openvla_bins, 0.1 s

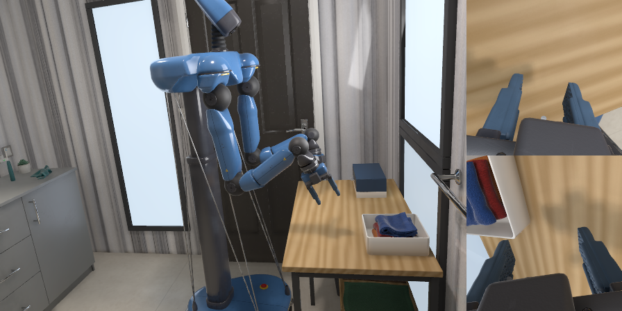R 361 156 1425, 52 85 12, -83 46 33, 70. L 434 118 1892, 16 99 -3, -67 9 -74, 45. Base. Camera 712, -11 -96 -25

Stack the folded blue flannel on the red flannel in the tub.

done
